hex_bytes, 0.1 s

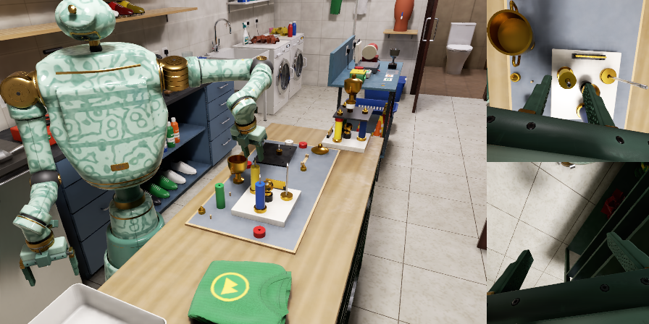R -595 774 770, 0 100 0, 95 0 32, 110. L 19 537 1072, 17 95 24, 83 -1 -56, 47. Base. Camera 1581, -1 46 89, 100 3 0

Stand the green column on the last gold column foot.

80080080080080080000075A77F7C08577FE70692A800800800
